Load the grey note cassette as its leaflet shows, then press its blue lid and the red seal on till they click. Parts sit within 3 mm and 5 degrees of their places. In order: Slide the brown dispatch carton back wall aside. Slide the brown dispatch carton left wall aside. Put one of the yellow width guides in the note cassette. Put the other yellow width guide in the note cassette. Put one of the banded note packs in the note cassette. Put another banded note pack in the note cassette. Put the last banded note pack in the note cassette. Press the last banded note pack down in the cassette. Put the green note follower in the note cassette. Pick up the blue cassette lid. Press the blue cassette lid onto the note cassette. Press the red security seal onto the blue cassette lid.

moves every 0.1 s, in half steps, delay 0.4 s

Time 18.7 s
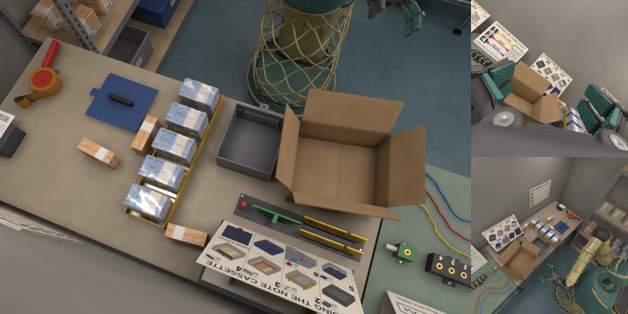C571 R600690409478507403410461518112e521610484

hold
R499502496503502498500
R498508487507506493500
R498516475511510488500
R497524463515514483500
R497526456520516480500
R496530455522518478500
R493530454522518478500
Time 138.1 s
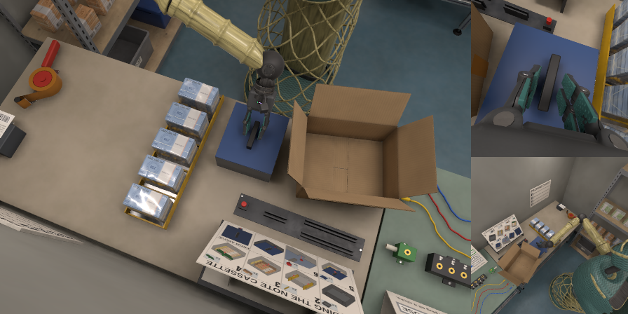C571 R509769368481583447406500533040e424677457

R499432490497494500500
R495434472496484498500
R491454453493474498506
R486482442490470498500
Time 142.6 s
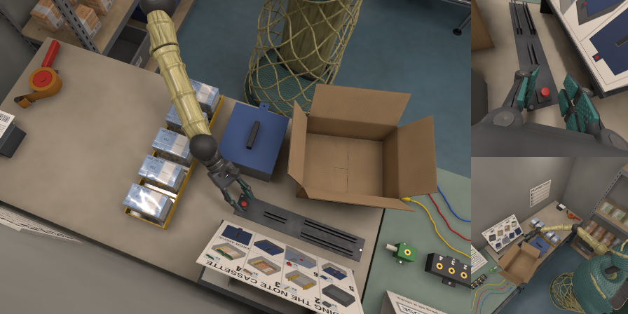C571 R499787311553561441425500434046e434717455

R501500499500500500460
R500500500500500500460
R501500501500500500460
R501498501500500500470
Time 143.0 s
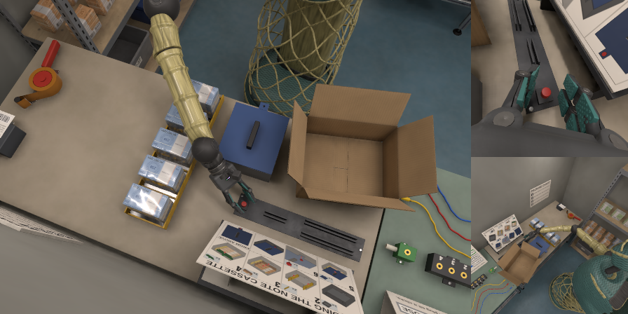C571 R500790311552561441425500434046e436719455

hold
hold
R500500500
hold
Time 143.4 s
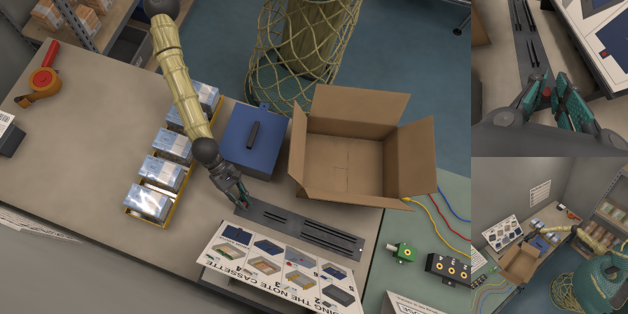C571 R500790311552561441425500434017e436719455

hold
R500482500
R501464501
R501440504
R503424509500502500500
R504410521500506500500
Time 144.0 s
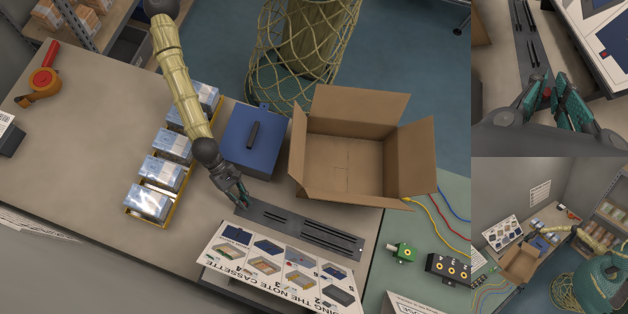C571 R500789311552561441425500434016e436719455

R509412536501508499500e459388512
R510434543501510499500e467386509
R513460543501512501500e480394508
R512476541501512501500
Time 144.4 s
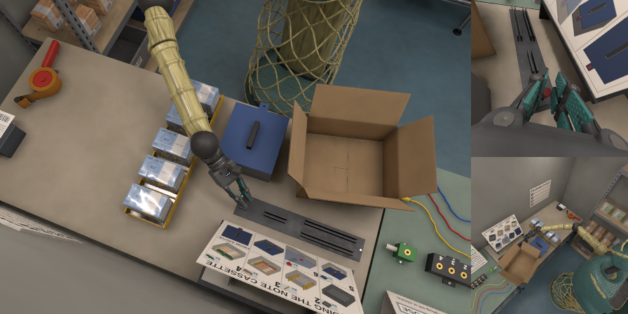C571 R500778311552561440424499434016e431710455

R510476540501512499500
R510484540503510500500e501420504
R509492536503508500500e484486518
R506500530501508499500e474524525
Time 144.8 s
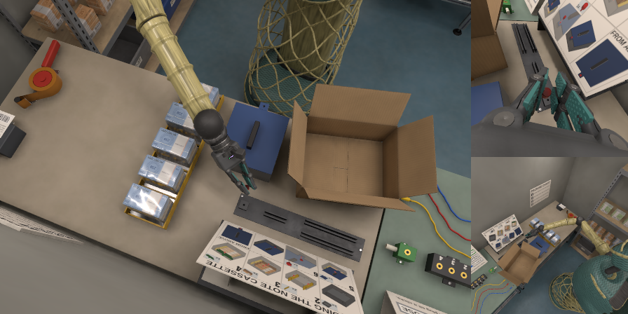C571 R502764320546561436419499441016e424687457

R504498527501508499500e475532524
R509498530500508500500e473540529
R511494529500508500500e474544528
R509496533500510500500
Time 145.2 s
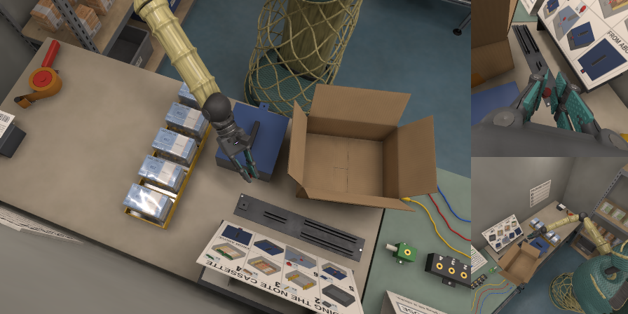C571 R504760328541562433415499448016e423672458

R513496557499518499500
R519498587499526499500
R521492599497530500500
R522492601500532500500
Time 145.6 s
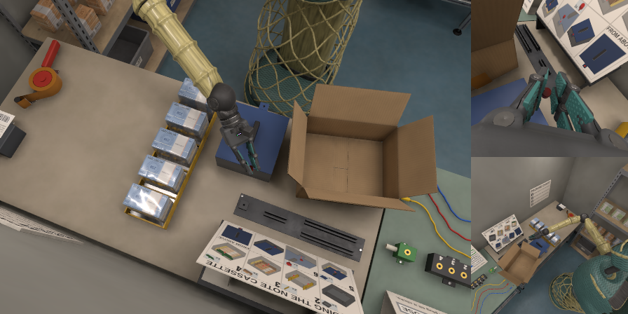C571 R505759334537562431412500453016e418680464

R523494600500532500500
R525494598500530500500
R525496601500530500500
R523496602501532501500
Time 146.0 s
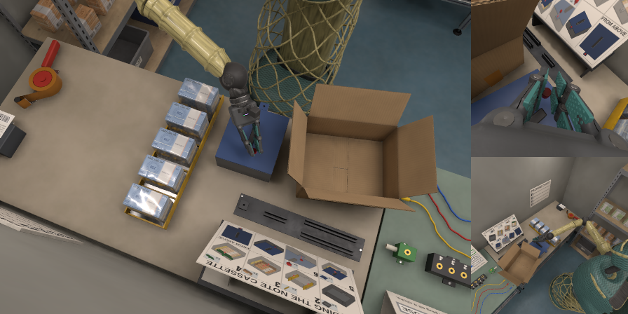C571 R508758350524561425405500469016e410696475

R522496598501530501500
R524500591501528501500
R518512574501524501500
R513524554501518501500
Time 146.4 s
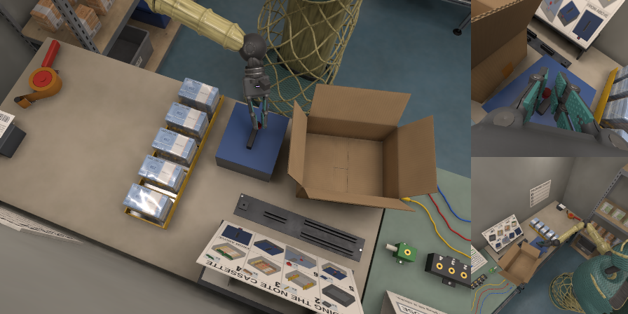C571 R513757372507561421400500491016e408707482

R509530530501510501500
R507530513
R503518503
hold
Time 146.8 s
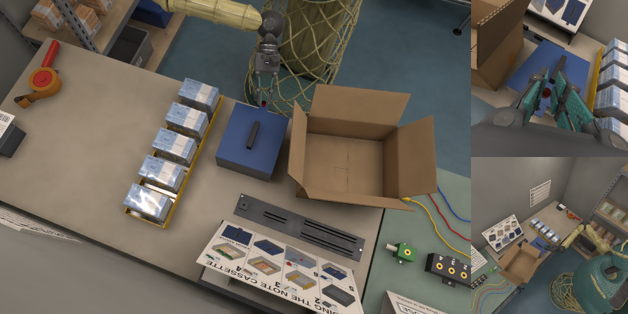C571 R517756391491561421401500512016e411714481

hold
hold
R500508497501500499500
R502516496
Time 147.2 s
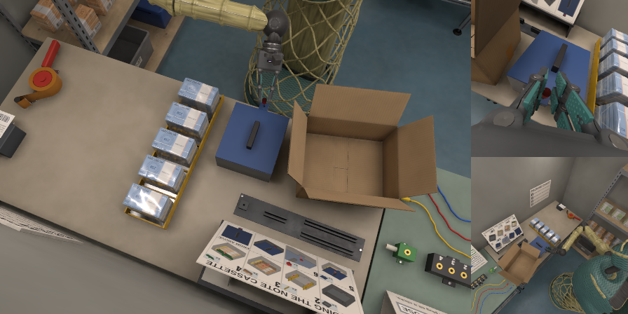C571 R518761395487561422401500516016e413718480

R500516497
R501512499
R500512500
R500510500
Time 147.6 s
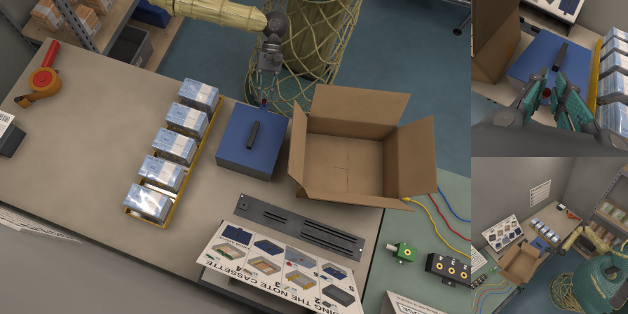C571 R518763395487562422401500516016e413718481

R500506500
hold
hold
hold
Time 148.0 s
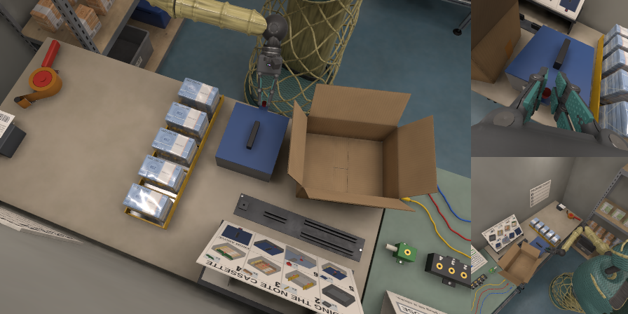C571 R518766395487562422401500516016e413720481

R500506500e501510504
R500514500
R500516500
R500516500
R500518500
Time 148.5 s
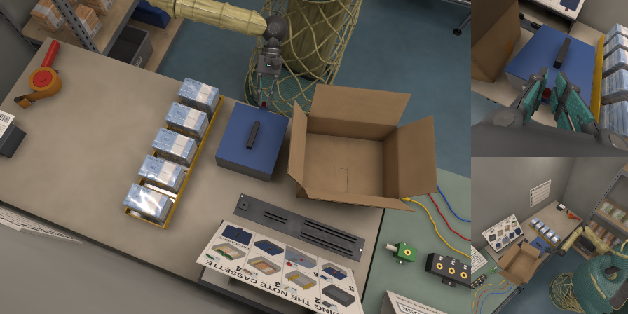C571 R518766395487562422401500516016e413720481

R500520500
R499520499
R499520499
hold
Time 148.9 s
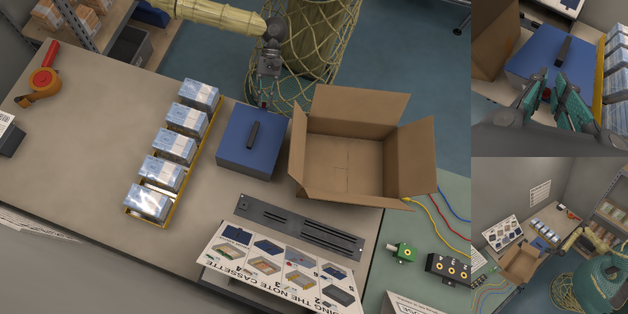C571 R518768395487561422401500516016e413722482

hold
R499514499
R499508499
R499504499
R499502499
R499498499
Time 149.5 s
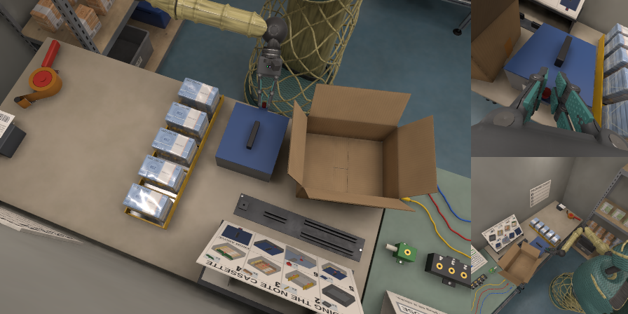C571 R518768395487560421401500516016e413723482

R499496499
hold
hold
R499498499
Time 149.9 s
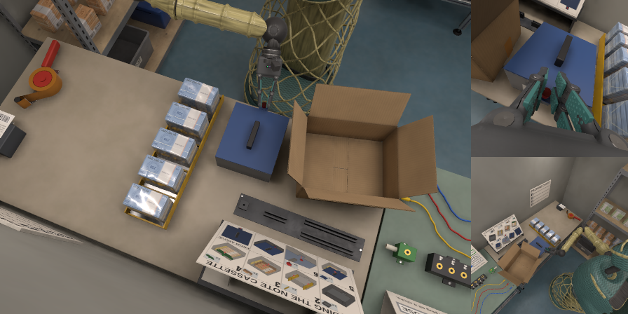C571 R518768395487561422401500516016e413722482

R499502499500500500524
hold
R500502500
hold
R501498501
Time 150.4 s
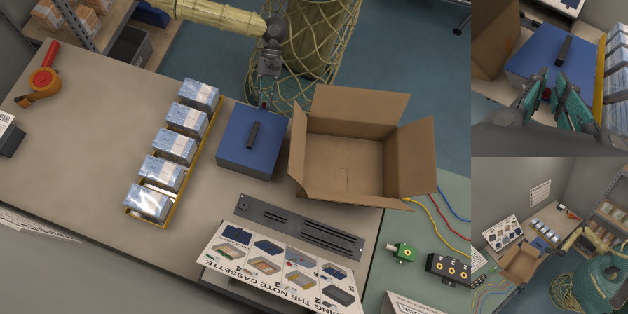C571 R518768395487562422401500516017e413722482

R501484504
R501466507
R503446511
R504430516
R505420520
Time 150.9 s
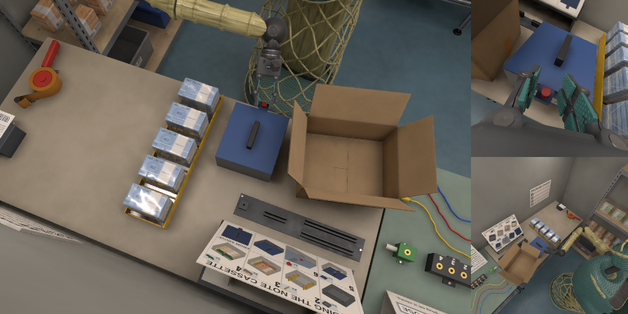C571 R518768395487562422401500516041e413722482

R505418523e495464491
R504428521
R504442516
R503460509
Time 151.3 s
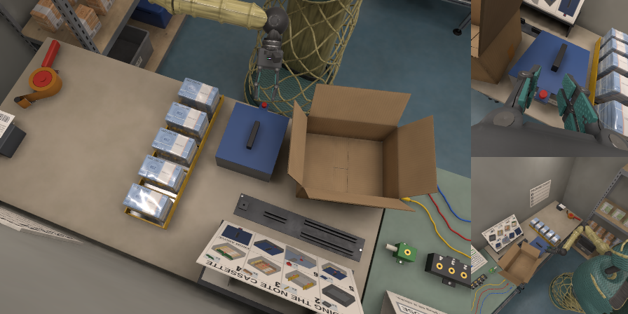C571 R518758397488562422401500516041e412716481

R503474506
R501486504
hold
hold
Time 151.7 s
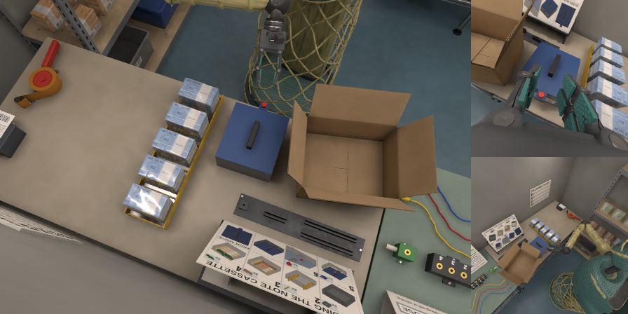C571 R519742402488562422401500516040e410708479

hold
hold
hold
hold
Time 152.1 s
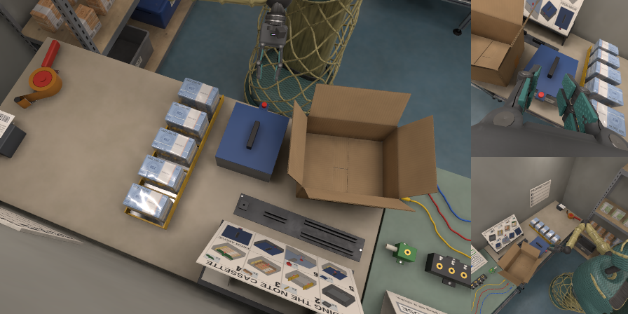C571 R519738403487562422401500516040e410706478

hold
hold
hold
hold
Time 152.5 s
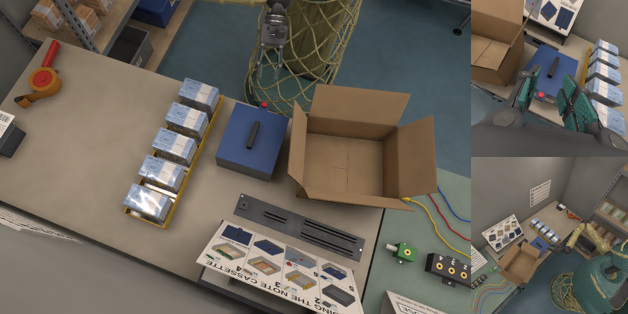C571 R519739403487562422401500516040e410706478

hold
hold
hold
hold
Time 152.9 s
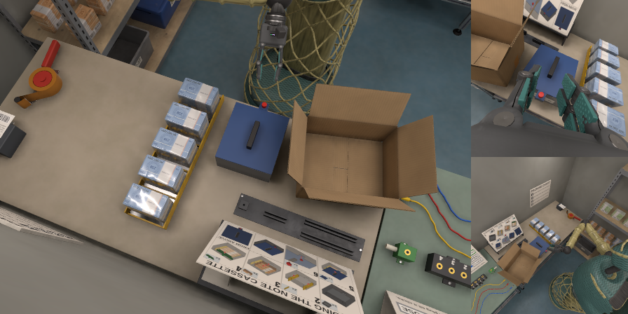C571 R519739403487562422401500516040e410706478

done
